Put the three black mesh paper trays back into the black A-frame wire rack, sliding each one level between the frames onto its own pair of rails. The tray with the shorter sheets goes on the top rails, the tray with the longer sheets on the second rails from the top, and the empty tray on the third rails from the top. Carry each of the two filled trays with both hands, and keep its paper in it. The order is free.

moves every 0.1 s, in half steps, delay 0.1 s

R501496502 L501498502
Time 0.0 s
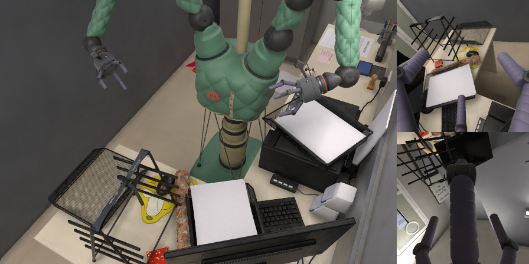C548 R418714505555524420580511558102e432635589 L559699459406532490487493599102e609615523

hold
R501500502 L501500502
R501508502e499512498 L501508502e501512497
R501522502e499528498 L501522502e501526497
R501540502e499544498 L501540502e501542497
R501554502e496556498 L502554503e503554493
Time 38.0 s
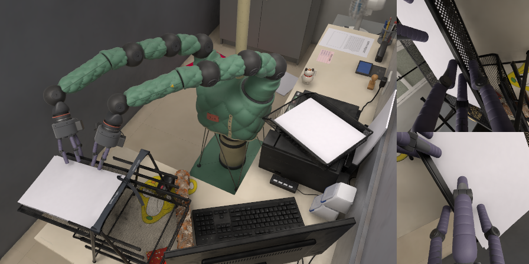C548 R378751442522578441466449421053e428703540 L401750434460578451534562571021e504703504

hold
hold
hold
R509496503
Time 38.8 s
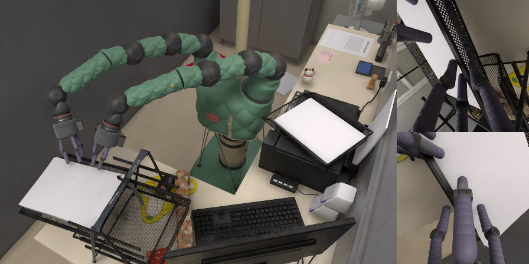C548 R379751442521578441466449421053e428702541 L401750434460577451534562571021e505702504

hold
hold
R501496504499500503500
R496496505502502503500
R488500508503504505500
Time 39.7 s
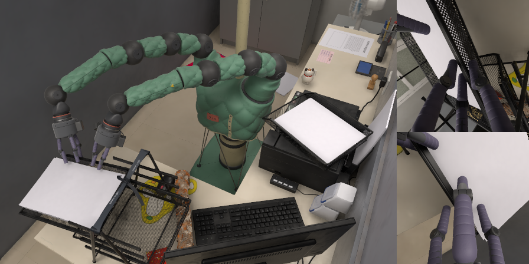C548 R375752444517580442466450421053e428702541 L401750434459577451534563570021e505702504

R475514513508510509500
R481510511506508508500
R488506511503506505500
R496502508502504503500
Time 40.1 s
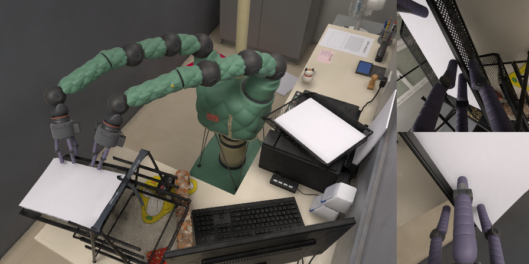C548 R371755445510583445464452420053e428703540 L401750434460577451533563570021e505702504

hold
hold
R506496501500500500460
R506496501500500500460
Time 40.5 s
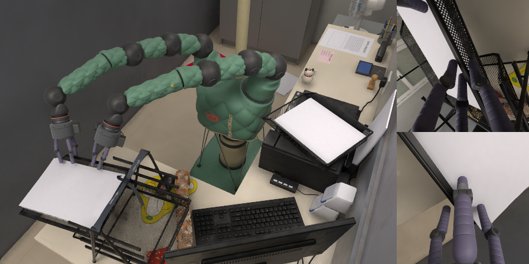C548 R370756446509584446463452420053e428703540 L401750434460577451533563570021e505702504

R505496504500500500460
R505494504
hold
R505494504498500501460
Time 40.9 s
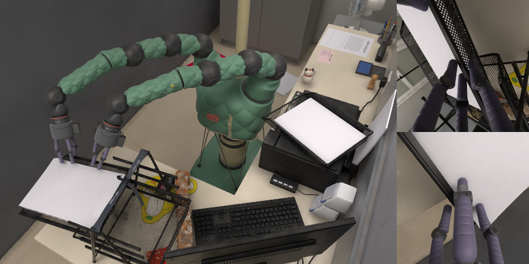C548 R370756445509584446463452420042e428704540 L401750434459577451533563570021e505702504

R505496504498500501466
hold
hold
R505496504
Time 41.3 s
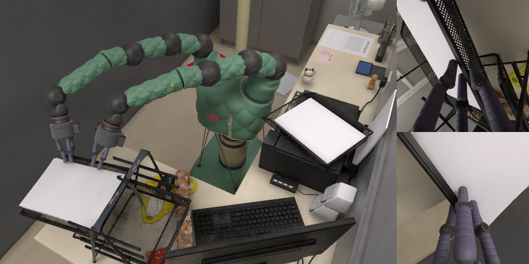C548 R370756445509583445463452421022e428703540 L401750434459577451534563570021e505702504

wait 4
R506492505502500506500
R505486507502500511500 L506490501501496504533
R506480508503500515500
R504476509505500518500 L504492499
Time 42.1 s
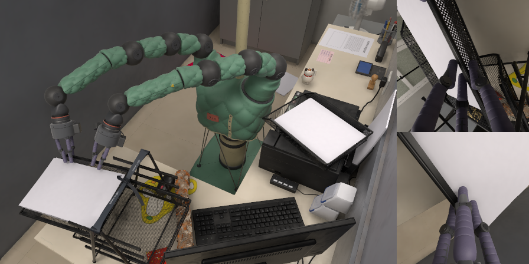C548 R370755445508583445463451421021e428702541 L401750434459577451533563570021e505702504

R504476509505500518500
R506476508505500518500 L503498501497496502500
L498504508497498502500
R506484505 L494504512493500505500
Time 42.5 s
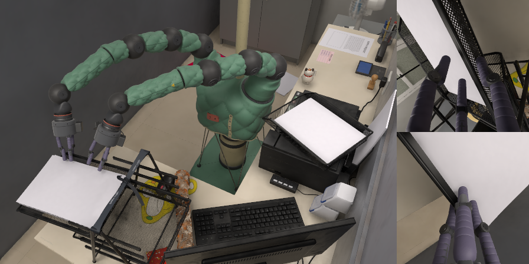C548 R370753446500584446467449421021e430695543 L401748434458576450531563571054e505702504

L481498515487500506500
L470498520482500510496
L459498526477500513500
L451498531474502515494
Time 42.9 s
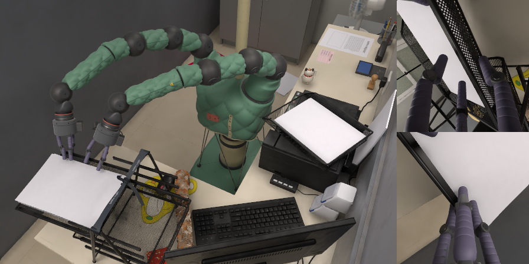C548 R370752446498585447467449420021e431694544 L398749435456572446529568567054e504702506

R505492504501498502500 L451498531474502515500
L454498529476502514500
L465498524482502513500
L477496516485500510500
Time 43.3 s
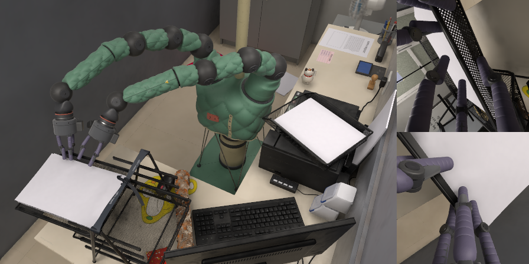C548 R370752446498585447468449420021e431694544 L390749440451561438524578557048e501707511

hold
L497496507
hold
L504496502498502501460
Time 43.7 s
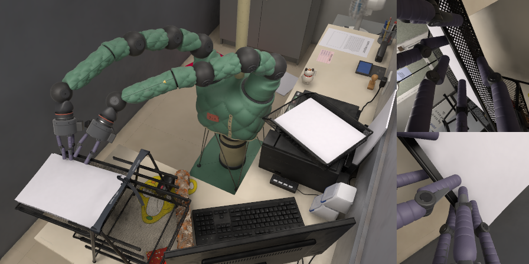C548 R370752446498585447468449420021e431693544 L386749442448555434521583552048e500710513

L504496502500502500460
L506496501500500500460
hold
hold
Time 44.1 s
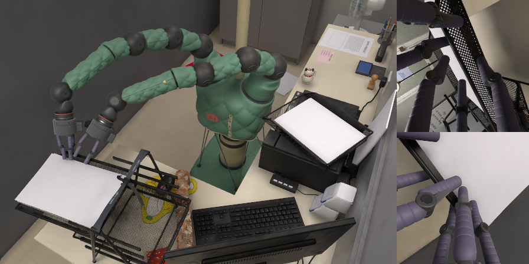C548 R370752446498585447468449420021e431693544 L386749442448554434521583552048e500710513

L504494502500500500460
hold
hold
hold
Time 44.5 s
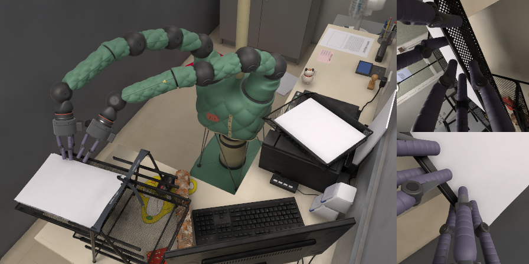C548 R370752446497585447468449420021e431694544 L386749442448555435522582553020e500710513

hold
hold
R509492503 L508496497
R514492500 L514496495
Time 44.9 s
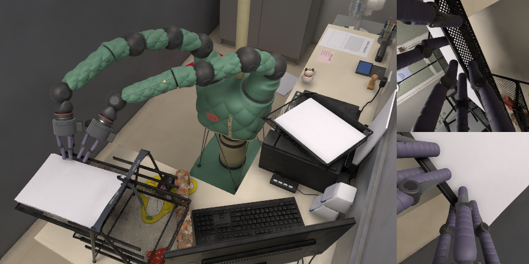C548 R370752446498585447468449420021e431694544 L386749442448555434521583552019e500710513

R522492497 L522496492
R532492493 L531496488
R542492490 L540498484
R550492488 L549498483
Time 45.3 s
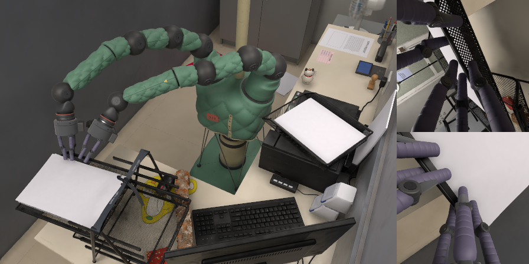C548 R372752446497585447468449420021e432692544 L388749441448554435522583552019e502708512

R557492485 L555498481
R562494481 L562498477
R566494479 L565498474e543486488
R570494478 L569500474e546490490
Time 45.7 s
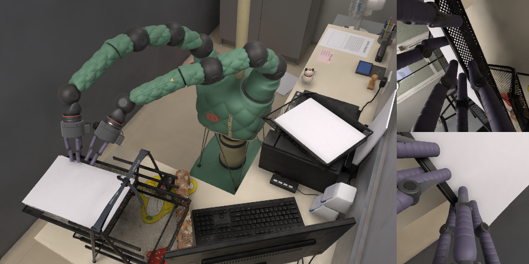C548 R379752443497585447467449421021e435688544 L395749438447554435521583551019e509704511

R572496477 L569500474e549496493
R572496477 L571500473e545496491
R566496479 L565500474e539502493
R558496482 L557502477e534500493
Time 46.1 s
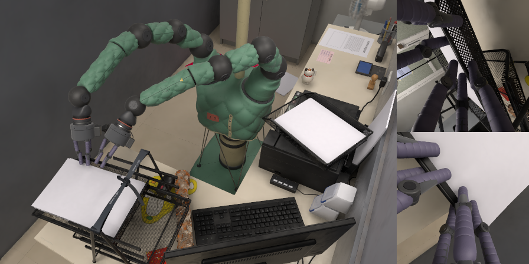C548 R389752439497585447467449420021e439684544 L405749434447554435521583551019e517701510

R545498488 L545502484e525498495
R536498492 L533502487500496500529e515498494
L522502492e507500495
Le499502496
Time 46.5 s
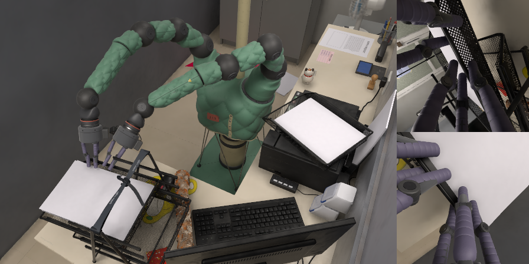C548 R397751436497585447468449420021e442682543 L413749432447554435521583551019e523700509

hold
hold
hold
L503494501500500500500
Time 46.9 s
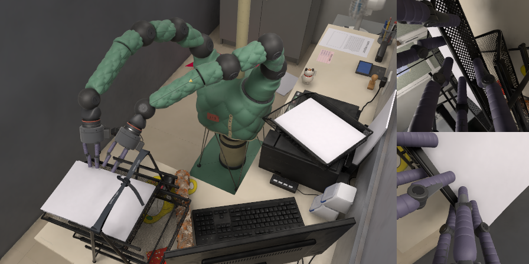C548 R397751436497585447468449420021e442682543 L414750431448554434520583552045e524700509

R508500502 L504496502
hold
hold
hold
hold
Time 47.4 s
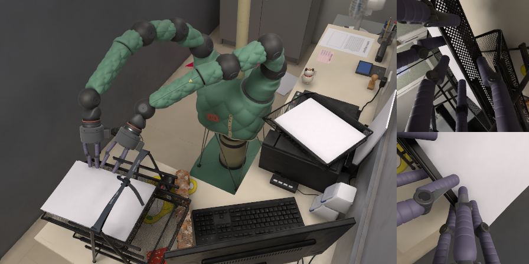C548 R398751436497585447468449420021e442682543 L414749431448554434521583552048e524699509

L507496500
hold
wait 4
R510500500
R515500497
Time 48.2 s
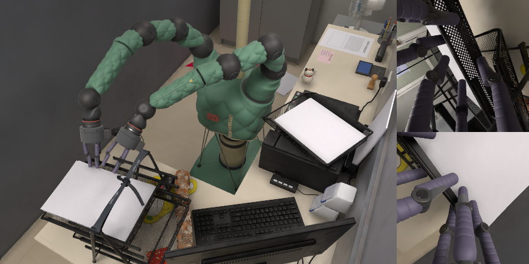C548 R398751436497585447468449420021e442682543 L414750431448554434521583552048e524699509

R521500495
R524500493
R524500493502496499532
R519500496
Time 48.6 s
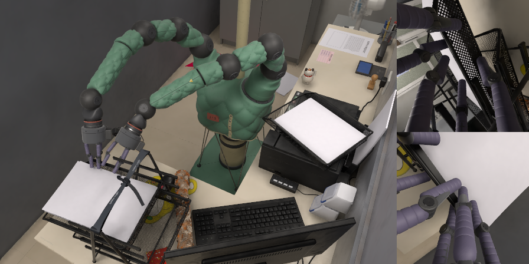C548 R400751435496585447468449420021e443682543 L414749431448554434521583552048e524699509

hold
hold
hold
hold
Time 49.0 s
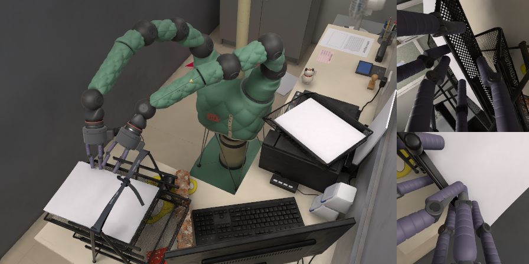C548 R401751435497585447468449420033e444681543 L415749430448554434520583552047e524699509

hold
hold
L500504507
hold
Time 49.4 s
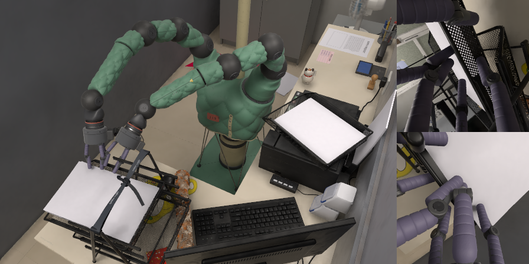C548 R401752435498585448469450419051e443682542 L415748430448554433520583552046e524699509

hold
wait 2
R502488503
R496482508
R483472517
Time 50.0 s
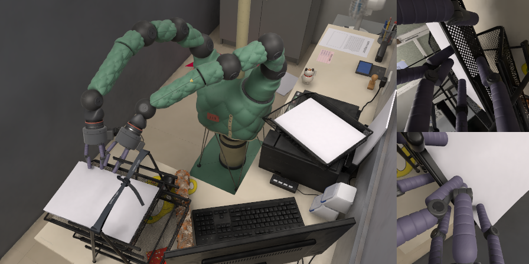C548 R401752435498585448469450419051e443682543 L415748430448554434520583552046e524699509

R467466526497500499491
R442466535
R421472540494500502477
R400484538491502504500
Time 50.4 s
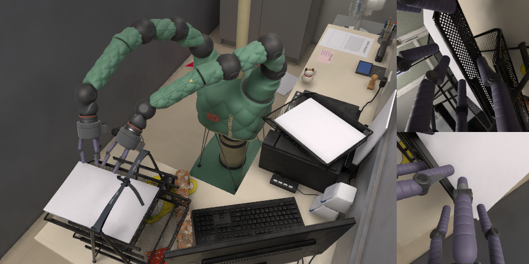C548 R395747439498585447469449420053e442681545 L414749431448554434521583552048e524699509

R386500528484502509461
R380518513476504511500
R383536496469504514470 L503496501
R397550474461504517500 L499496503
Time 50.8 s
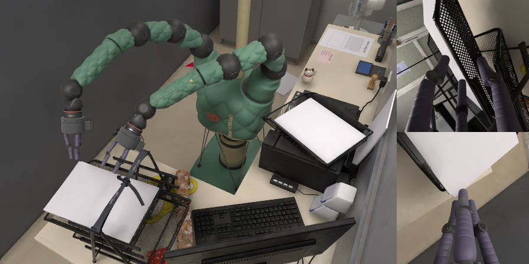C548 R376748443494579439470441425012e435685547 L414749431448554434521583552048e524699509

R416556456456504521500 L493496505
R441554443456506521500 L482494510
R467548438460506520500 L475496513
R497536439468506517500 L465496517
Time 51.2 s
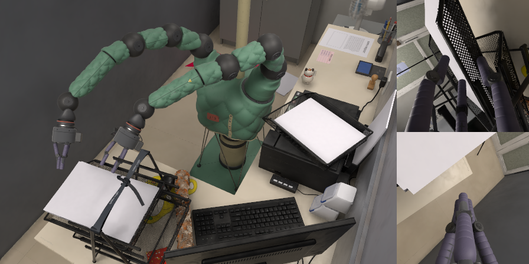C548 R363756435486563423476423441002e429696546 L413749431448554434521583552048e523700509

R522526441477504513500 L459496518
R542512449486502507500 L453498520
R553504456491502504500 L452496521
R550498468 L456498521
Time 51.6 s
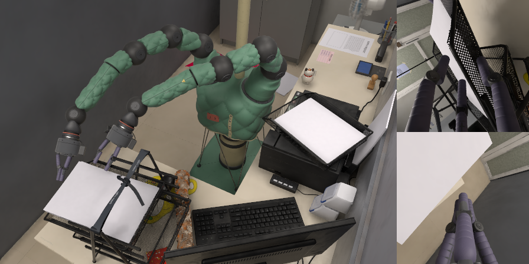C548 R365761426480552417480415452002e431704543 L405749434448554434521583552048e518702510

R543496475 L461498517
R535496483500500500500 L470498513
R526498489 L479498512500500500460
L490498507500500500460
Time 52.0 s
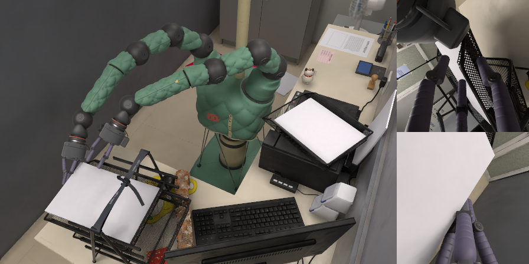C548 R371761422480550416480414453002e434703541 L399750436448554434521583552048e511705511

R512496496 L498496504500500500460
hold
hold
L503496501500500500460
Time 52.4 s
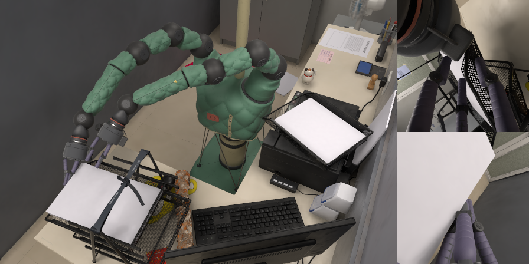C548 R372761422480550416480414453002e434703540 L398750437448554434521583552035e510706511

L504498502500500500472
hold
hold
hold
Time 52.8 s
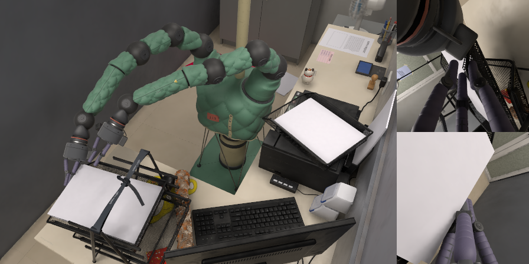C548 R373761421480550416480414453002e434703540 L398749437448554434521583551018e510706511

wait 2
R504496502
R512496499 L510506500
R521496495 L518506497
R534496489 L529506492
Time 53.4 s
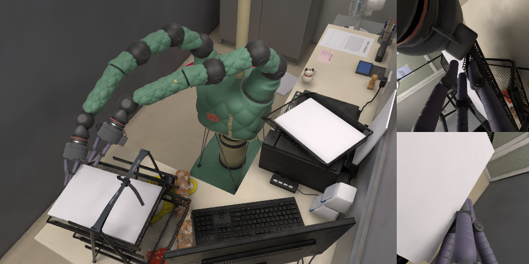C548 R373761421480550416480414453002e434703540 L398749437448554434522583551018e510706511

R546496485 L544506486
R557498480 L554506482
R560498478 L560506481
R563498478e525502487 L561506480
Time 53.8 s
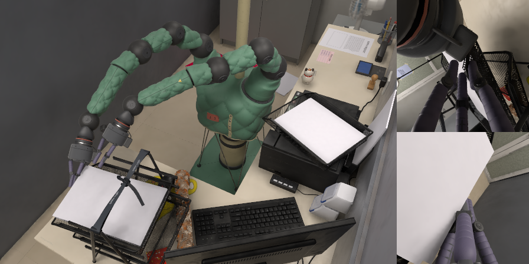C548 R379761419479550416480414453002e437701540 L403749434448554434521584551018e514704510

R560498478e525504487 L560506481
R555498481 L555506484
R545498484 L545506488503498501530
R530498491 L530506494
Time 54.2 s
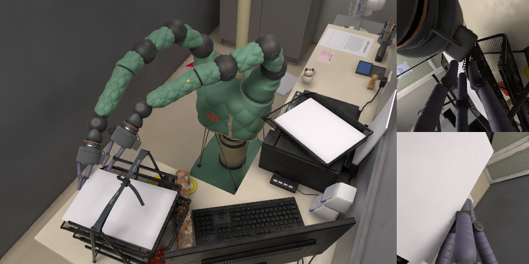C548 R387761416480550416480414453002e441700539 L412748431448553434521584550018e521701509

hold
hold
L506504501503498501500
hold
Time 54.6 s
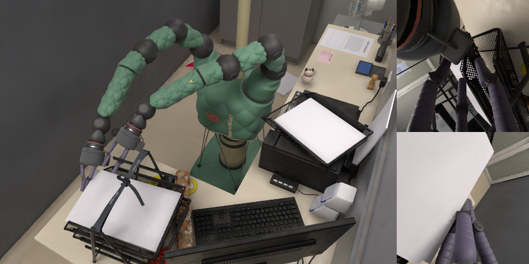C548 R390761415480550416480414453002e442700538 L414750430448554434521583551048e524700509

hold
R506498501
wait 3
L509490506
L514486513500500500503
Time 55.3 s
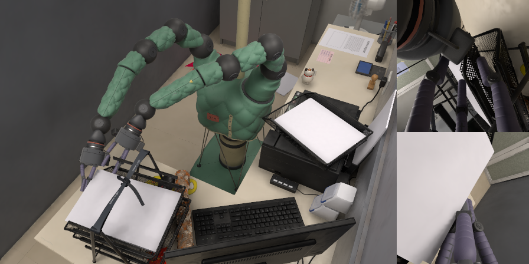C548 R390761415480550416480414453002e442700538 L414750430448554434521583552048e524700509

L520476525
L526472541500500500506e523486523
L534460557e537482535
L544452571
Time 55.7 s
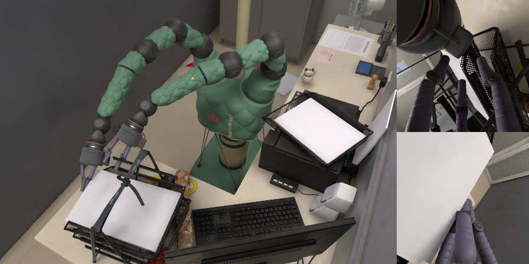C548 R390761415480550416480414453002e442700538 L416747434448554434521583552048e526698511

R507498500 L560444580502502499500e565468548
R511496498 L576440581503502498500
R517496496 L594438576504504495500
R523498494 L610438568505504494500
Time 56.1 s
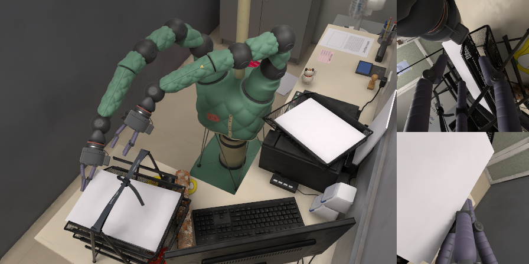C548 R390761415480550416480414453002e442700538 L424739445448554434521583552054e537693519

R524498493 L626442549505506494500e619434532
R526498492e512510492 L638446534507506493500
R524496493 L651448517509508492500
R520496494 L664450506509508489500
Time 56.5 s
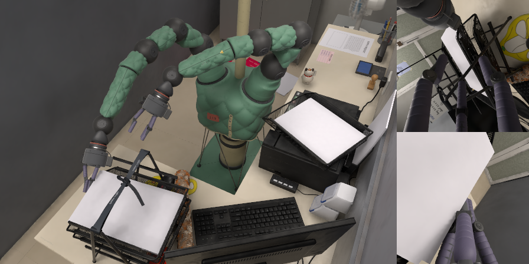C548 R393761413480550416480414453002e444699538 L443730454447557437525581553054e555683525

L674452499509510489500
R509496499 L679456495509510489500
L681458491509510489500
L683462490509510489500
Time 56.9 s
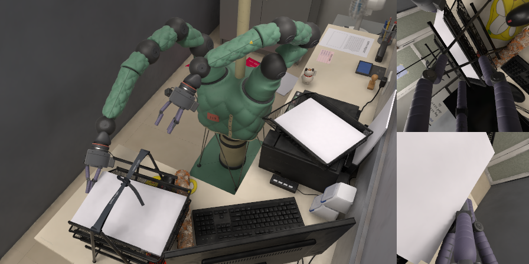C548 R395761413480550416480414453002e445700537 L469723454447563443532577555054e578674530

L685464489509510489500
L685468489509510489500
L683470487510510490500
L683472487510510490500
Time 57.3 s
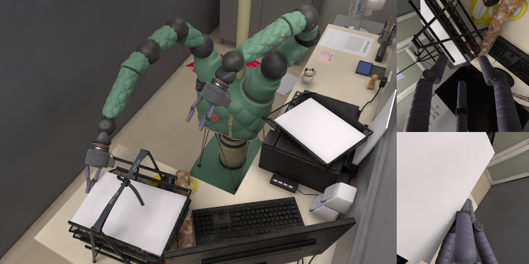C548 R395761413480550416480414453002e445700537 L497718452448568449539573556054e597668538

L683474490509510492500
L685476496508510490500
L683482505508512490500
L683486512509512489500
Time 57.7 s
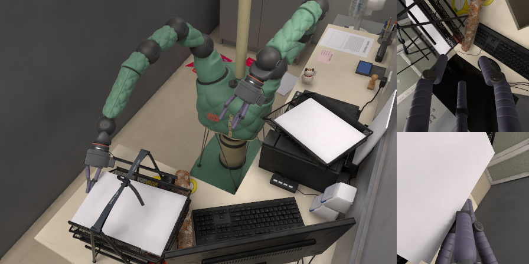C548 R395761413480550416480414453002e445700537 L526714451448573455545568558054e607664550

L682492520510512490500e478486564
L680496529510510490500
L680500536509510492500
L679504541508512490500
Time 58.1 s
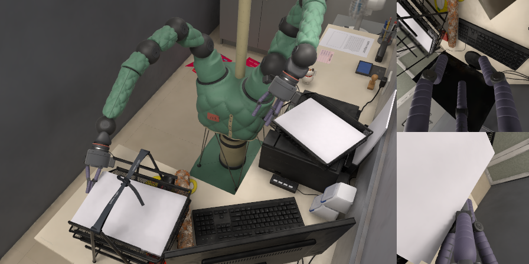C548 R395761413480550416480414453002e445700537 L554713453449577462552563558054e606661561

L682508545508512490500
L681510547509512492500
L682510549509512492500
L681512550509512492500
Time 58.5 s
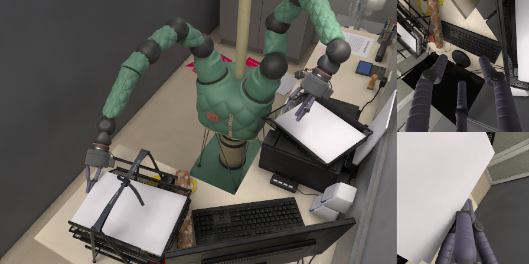C548 R395761413480550416480414453002e445700537 L582714459450581469559558557054e596657564

L676516554509512492500
L669524558510512490500
L659536565510512490500
L650548573510512490500
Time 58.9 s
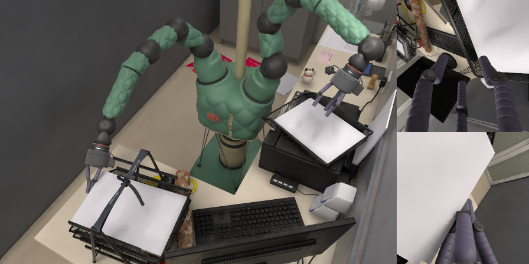C548 R395761413480550416480414453002e445700537 L610717467452584475565553555054e591654554

L634556578509510492500
L617560577510510493500
L593558572508508494500
L573556564507508495500e524522471
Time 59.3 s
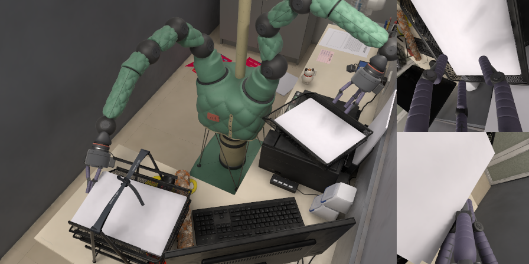C548 R395761413480550416480414453002e445700537 L632725478454587482570548553054e594654544

L552546554504506495500e517518483
L537536543504506495500
L522522528
hold
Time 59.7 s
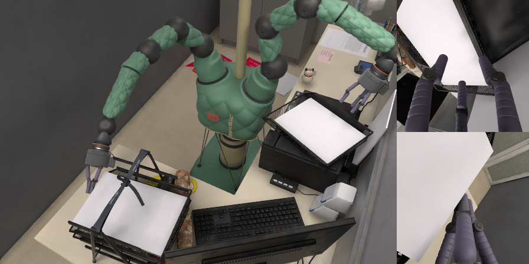C548 R395761413480550416480414453002e445700537 L641734487455588486573545552054e598657540

hold
hold
hold
L501498502
hold
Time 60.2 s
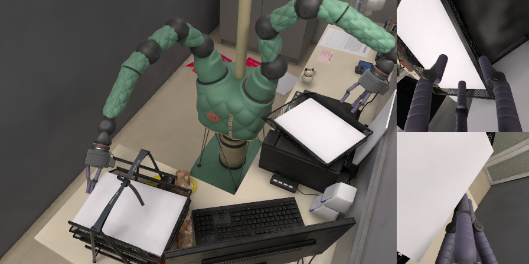C548 R395761413480550416480414453002e445700537 L643735488456589488574544552054e598657540

hold
L498500501
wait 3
R497494507
R491492511500500500510
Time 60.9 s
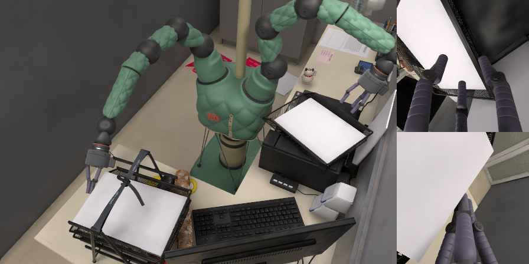C548 R395761413480550416480414453002e445700537 L642736488456589488574544552054e598657540

R483486521500500500504
R476482531500500500507
R474474547501500497500
R478468564504500495508
